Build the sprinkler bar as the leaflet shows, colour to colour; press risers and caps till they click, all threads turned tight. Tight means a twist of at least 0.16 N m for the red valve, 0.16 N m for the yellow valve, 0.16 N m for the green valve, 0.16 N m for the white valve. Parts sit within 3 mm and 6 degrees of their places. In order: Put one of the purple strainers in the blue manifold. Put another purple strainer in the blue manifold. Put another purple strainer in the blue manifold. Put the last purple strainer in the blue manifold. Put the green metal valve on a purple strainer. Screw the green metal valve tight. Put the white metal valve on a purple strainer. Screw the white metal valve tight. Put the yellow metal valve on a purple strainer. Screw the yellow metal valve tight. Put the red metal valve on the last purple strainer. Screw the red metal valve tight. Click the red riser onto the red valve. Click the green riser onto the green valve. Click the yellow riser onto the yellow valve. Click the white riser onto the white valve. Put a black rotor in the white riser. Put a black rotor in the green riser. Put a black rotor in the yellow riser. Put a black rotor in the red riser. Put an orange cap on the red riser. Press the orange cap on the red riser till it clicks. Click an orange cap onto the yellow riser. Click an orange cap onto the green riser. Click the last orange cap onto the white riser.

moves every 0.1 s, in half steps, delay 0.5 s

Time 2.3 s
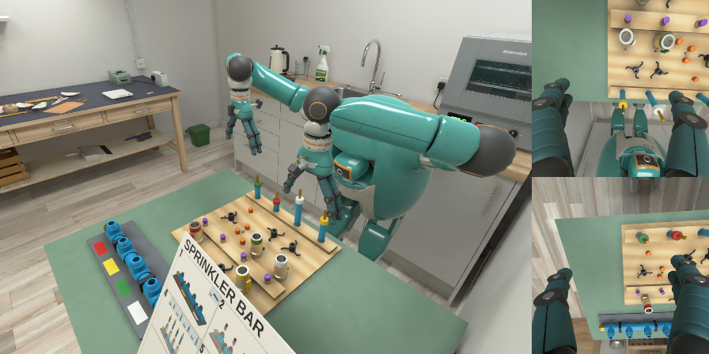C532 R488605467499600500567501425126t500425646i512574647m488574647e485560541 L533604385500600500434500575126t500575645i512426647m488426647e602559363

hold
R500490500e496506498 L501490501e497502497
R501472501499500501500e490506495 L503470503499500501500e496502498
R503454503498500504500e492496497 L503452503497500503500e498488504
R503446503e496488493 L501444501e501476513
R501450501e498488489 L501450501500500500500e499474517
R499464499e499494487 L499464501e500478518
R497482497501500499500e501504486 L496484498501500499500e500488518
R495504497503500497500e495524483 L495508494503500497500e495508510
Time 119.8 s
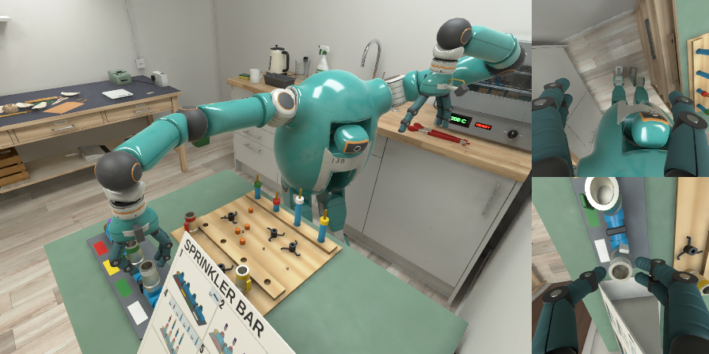C532 R441627358499600499583501555038t500472645i512527647m488527647e456574432 L621578442500600500405500468126t500575645i512426647m488426647e685538474

R500500500t500500499i500494499m500499499
Rt500503499i500498499m500498499
Rt500518494i500490496m500488496
Rt500528488i500481492m500479492
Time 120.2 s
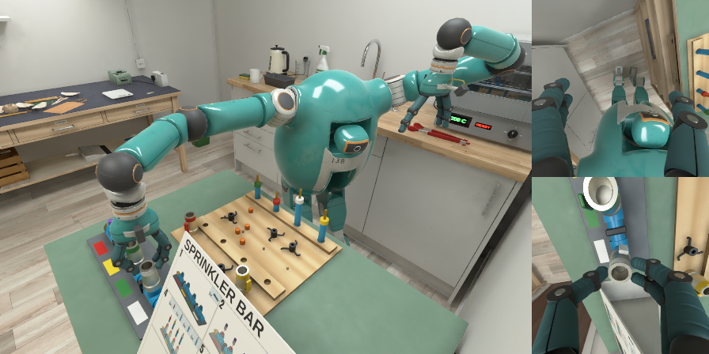C532 R441627358499600499584501555026t500477646i512520647m488520647e455574432 L621578442500600500405500468126t500575645i512426647m488426647e685538474

R500500500500504500500t500528487i500479491m500478491
R500500500500528500500m500478491
R500500500500558500500
R500498500500584500500t500526488e500492500
R500498500500600500500
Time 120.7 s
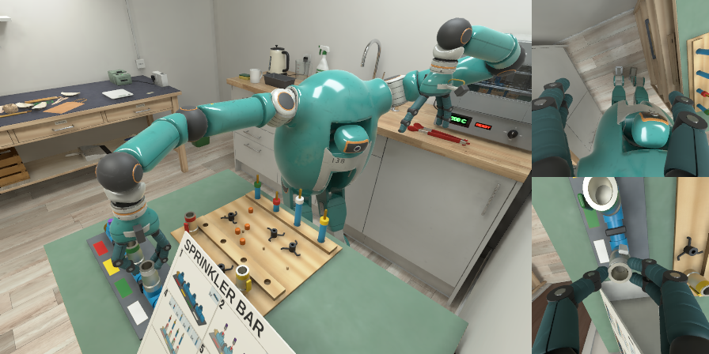C532 R441627358499600499584501555022t500478646i512516647m488518647e455574432 L621578442500600500405500468126t500575645i512426647m488426647e685538474

R500500500500606500500
R500500500500608500500
R500500500501606501500
R497500500501606501500
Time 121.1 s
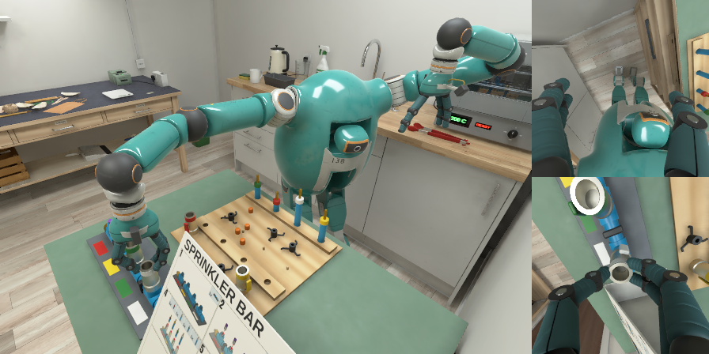C532 R441627358499600499594501535021t500479645i512516646m488518647e456575431 L621578442500600500405500468126t500575645i512426647m488426647e685538474

R497500500500608500500t500528487i500478490m500476490
R497500500500610500500t500531484i500475488m500474488
R497500500500608500500t500534481i500473486m500471486
R497498503500608500500t500535480i500472486m500470485
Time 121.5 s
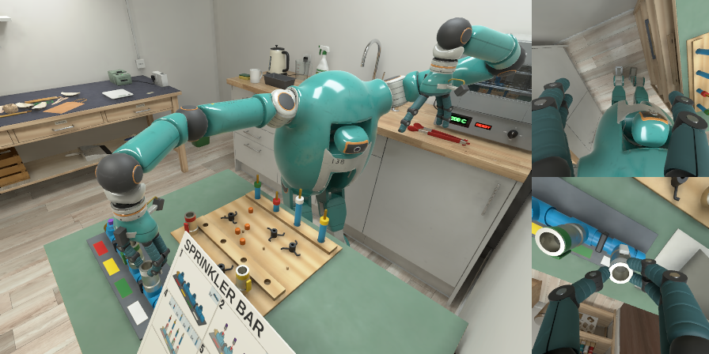C532 R441627358499600500591501459021t500479645i512516646m488518647e456574431 L621578442500600500405500468126t500575645i512426647m488426647e685538474

R497498503501608499500e501494499
R497498503501608499500
R497498503501608501500
R497498503501608501500
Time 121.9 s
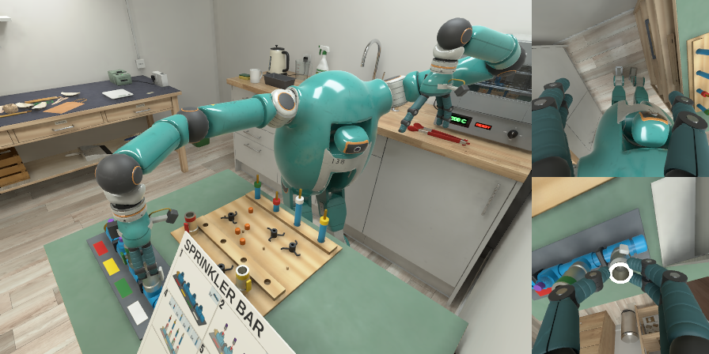C532 R441627358500600501522501403020t500479645i512516646m488518647e456575430 L621578442500600500405500468126t500575645i512426647m488426647e685539474

R497498503501608499500
R498498504501608499500
R498498504501608499500
R498498504501606499500
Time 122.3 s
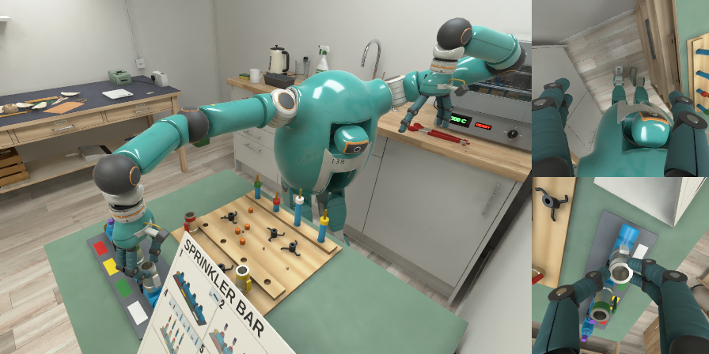C532 R441627357501600501444501417020t500480645i512516646m488518646e457575430 L621578442500600500405500468126t500575645i512426647m488426647e685538474

R498498504500608500500e495492507
R498498504500604500500
R500498506501592499500
R500498506501574499500
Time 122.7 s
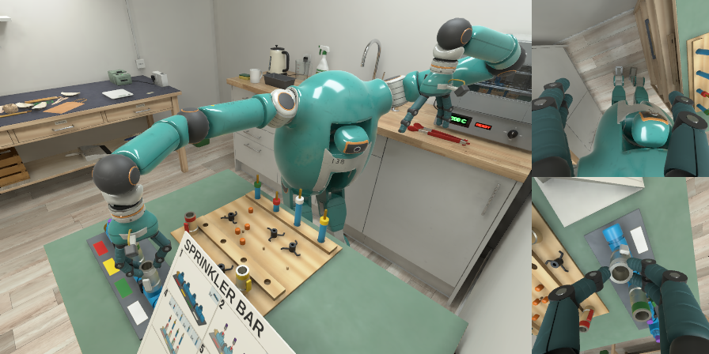C532 R441627357501600500401501484020t500480645i512516646m488517646e456575430 L621578442500600500405500468126t500575645i512426647m488426647e685538474

R501498504501544499500
Ri500477488m500469485
hold
hold
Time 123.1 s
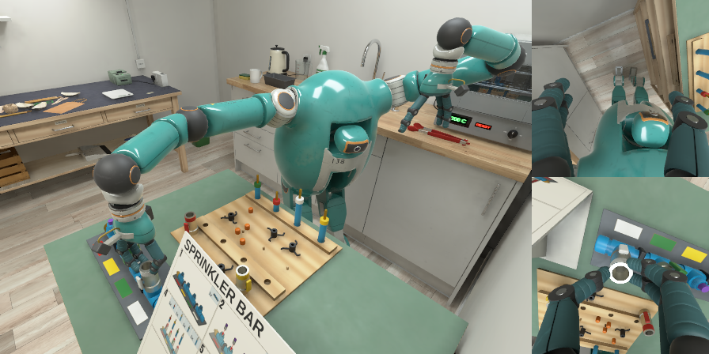C532 R441628357501600499414501551020t500479645i512516646m488517646e456574431 L621578442500600500405500468126t500575645i512426647m488426647e685538474

R507496507t500528487i500483492m500475490
Rt500510497i500494498m500491498
Rt500499500i500501500m500501500
R505496506t500498500i500502500m500502500
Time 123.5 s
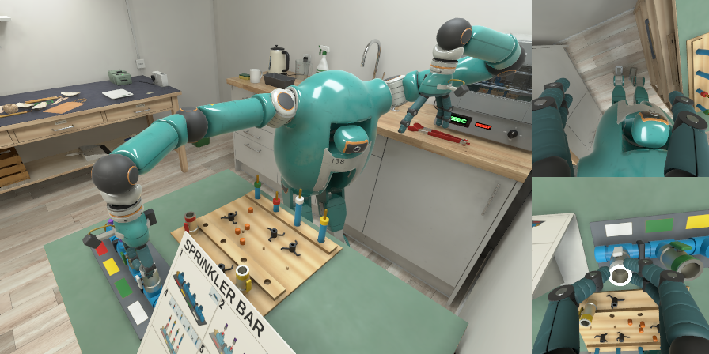C532 R440628357501600499437501577019t500479645i512512645m488518646e456574431 L621578442500600501405500468126t500575645i512426647m488426647e685538474

Rt500498500i500503500m500503500
Rt500497500i500504500m500504500
Rt500492500i500514500m500508500
R503500500500500500500t500491499i500516499
R500500500t500495500i500513500
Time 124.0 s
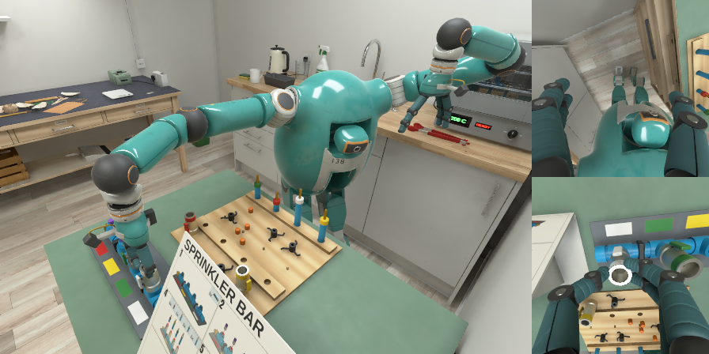C532 R440627357501600499437501578022t500477646i512513646m488520647e456574431 L621578442500600500405500468126t500575645i512426647m488426647e685538474

R500496500t500501500i500504500
R502478506500490500500
R508462515500476500500t500501500i500499500m500502499
R517470531500442500500
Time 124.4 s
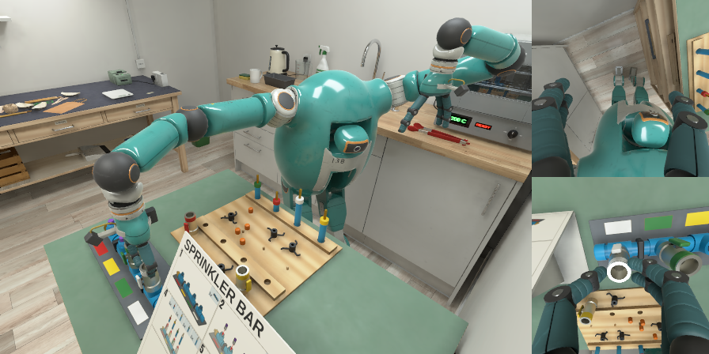C532 R441627358501600499437501578036t500471646i512522646m488525647e456574431 L621578443500600500405500468126t500575645i512426647m488426647e685538474

R526488544500410500500m500501500
R531496544500396500500
R535500536499394499500
R536504529501392499500
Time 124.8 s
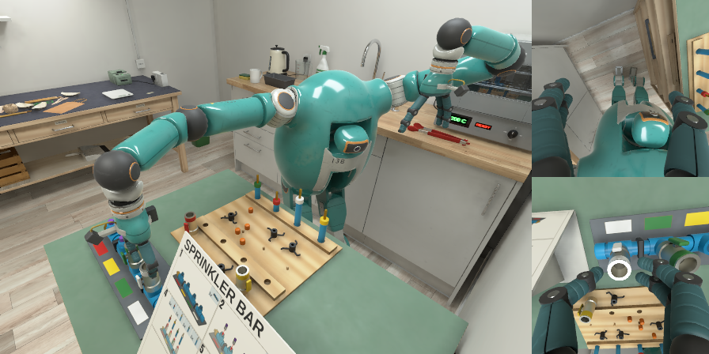C532 R441625358501600500435501576043t500469645i512530646m488528647e455573432 L621578442500600500405500468126t500575645i512426647m488426647e685538474

R537506524501392499500
R537506515500394500500
R538506509500394500500
R539508505501394499500
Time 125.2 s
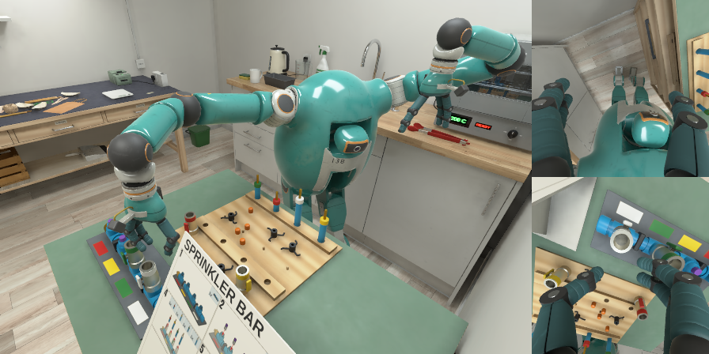C532 R447621368501600500401501517044t500469645i512530646m488530647e449565443 L621578442500600500405500468126t500575645i512426647m488426647e685538474

R541510501501392499500e503500495
R543510497500392500500e505502490
R543508494500394500500e504514486
R542512493500394500500
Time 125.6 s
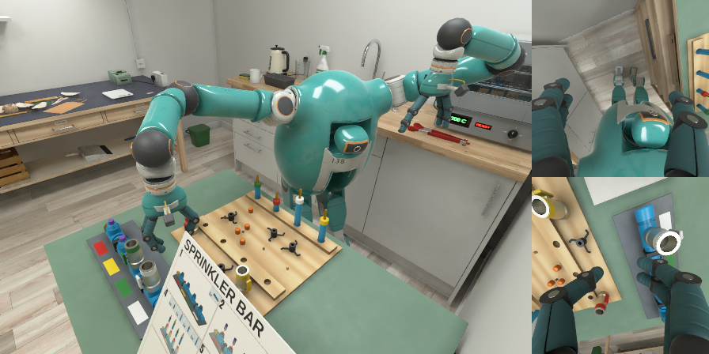C532 R454622372500600501415501448044t500469645i512530646m488530647e448562446 L621578442500600500405500468126t500575645i512426647m488426647e685538474

R542510490500394500500
R543512488500394500500
R543510488500392500500
R542510490500392500500
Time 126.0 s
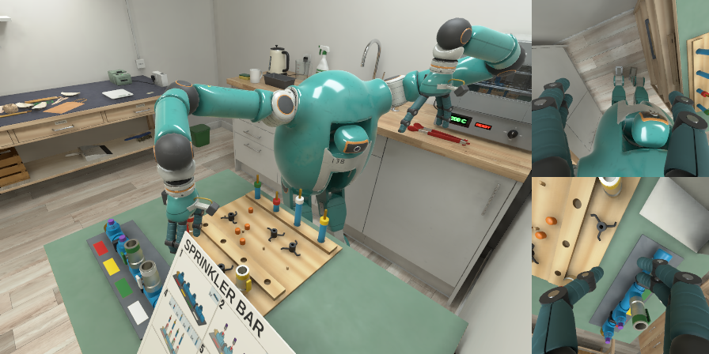C532 R464624372499600501490501400044t500469645i512530646m488530647e449563444 L621578442500600500405500468126t500575645i512426647m488426647e685538474

R542512490501394499500
R543514491500392500500
R543514494500394500500
R537512497500402500500e508510488
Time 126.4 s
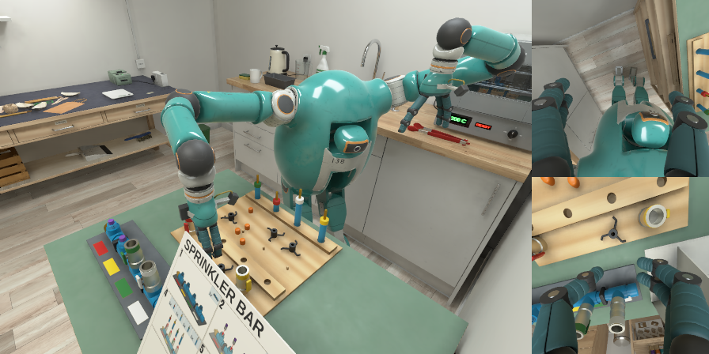C532 R473626370499600501557501418044t500469645i512530646m488530647e450567441 L621578442500600500405500468126t500575645i512426647m488426647e685538474

R534510499500412500500
R527508500500430500500
R518508503500450500500
R510504502500474500500
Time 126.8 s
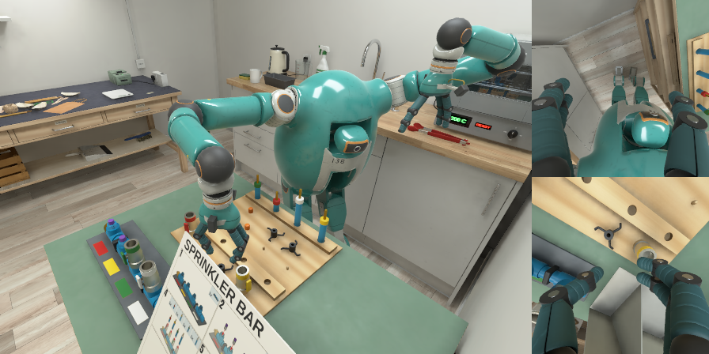C532 R483629368499600500600501497044t500469645i512530646m488530647e452574436 L621578442500600500405500468126t500575645i512426647m488426647e685538474

R503502500500492500500
hold
hold
R503518492501500499500
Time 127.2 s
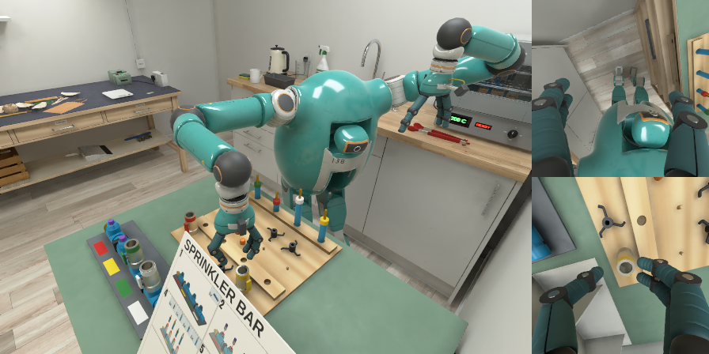C532 R490631368499600499584502554044t500469645i512530646m488530647e454575434 L621578442500600500405500468126t500575645i512426647m488426647e685538474

R507538486
R506542489
R503534495t500504500i500496500m500495500
R501520499t500512500i500489500m500488500
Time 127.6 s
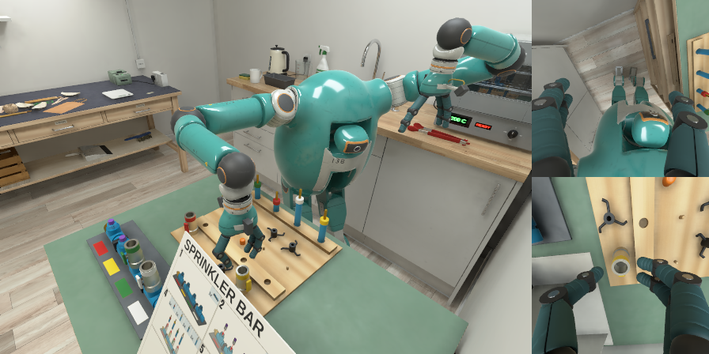C532 R491632368499600499580502560044t500469645i512530646m488530647e454575434 L621578442500600500405500468126t500575645i512426647m488426647e685538474

R500508500t500504500i500499500m500499500
Rt500505499i500496500m500496499
Rt500503500i500497500m500496500
Rt500505500
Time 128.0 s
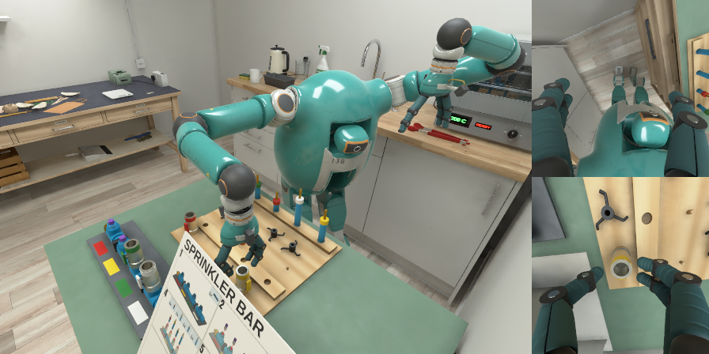C532 R492639366500600500580501560044t500469645i512530646m488530647e455580431 L621578442500600500405500468126t500575645i512426647m488426647e685538474

Ri500496500m500496500
Rt500503499i500498500m500497499
Rt500509496i500494498m500492497
Rt500515494i500490496m500488495
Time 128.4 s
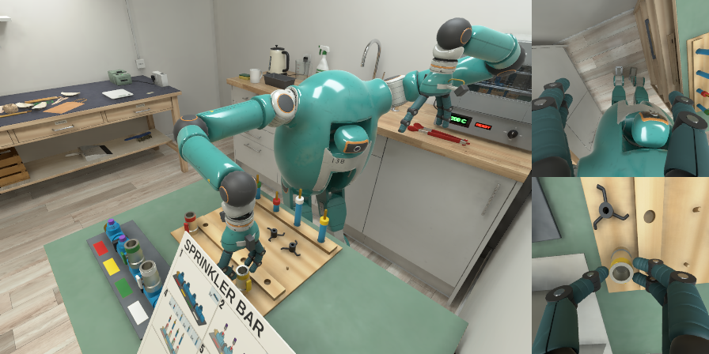C532 R492641366499600499580501560032t500476645i512525646m488524647e455580431 L621578442500600500405500468126t500575645i512426647m488426647e685538474

Rt500515494i500489496m500487495
R497496500t500515495m500487496
R489476502500506500500t500513496i500492498m500489497
R474452507500516500500t500510497i500494499m500491498
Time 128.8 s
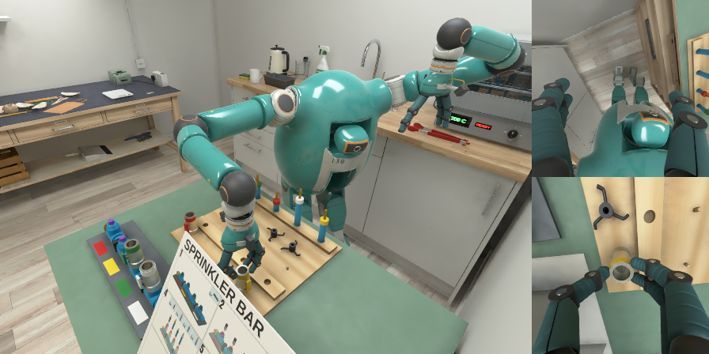C532 R492641366500600499580501560025t500479645i512521646m488521647e455580431 L621578442500600500405500468126t500575645i512426647m488426647e685538474

R452434513499530499500m500490497
R435430517500542500500t500512496i500492498m500488497
R424432519500548500500t500513495i500490497m500487496
R418438522500550500500t500515494i500489496m500486495
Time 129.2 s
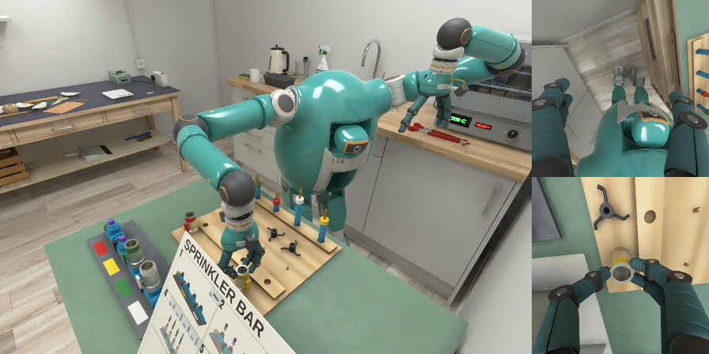C532 R491639366500600500581501559023t500480645i512519646m488521647e455579432 L621578442500600500405500468126t500575645i512426647m488426647e685538474

R415440522500552500500
R414444523500554500500
R411450523500556500500
R408454523500558500500
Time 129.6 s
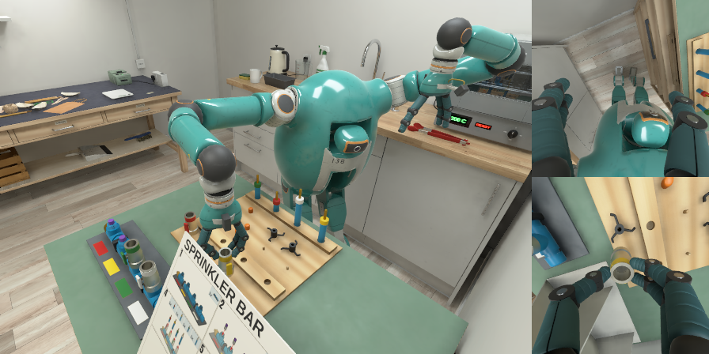C532 R480626369500600499593501537023t500480645i512520646m488521647e452572437 L621578442500600500405500468126t500575645i512426647m488426647e685538474

R405460525500560500500
R402468525501560501500
R402478525501562501500
R402488525500562500500
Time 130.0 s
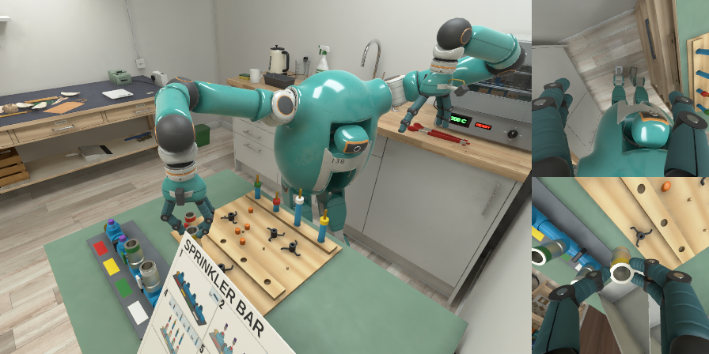C532 R461614374500600499600500497023t500480645i512519646m488520647e448559447 L621578442500600500405500468126t500575645i512426647m488426647e685538474

R399502525500562500500
R402518525500560500500
R415536522500552500500
R430546517501542501500
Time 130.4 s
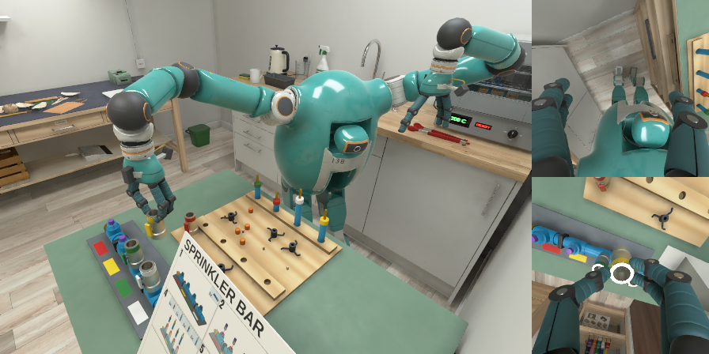C532 R437606380499600500585501447023t500480645i512519646m488520647e449551453 L621578442500600500405500468126t500575645i512426647m488426647e685538474

R450544512501532501500
R467536508500520503500
R486518502499508501500
hold
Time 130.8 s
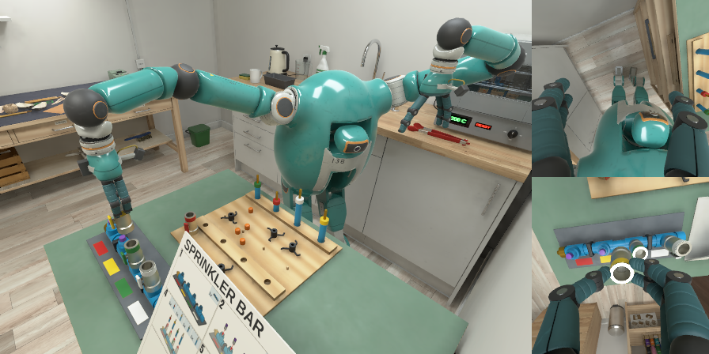C532 R416609385500600500554500416023t500480645i512519646m488520647e448553452 L621578442500600500405500468126t500575645i512426647m488426647e685538474

hold
hold
hold
R508502512499500501500
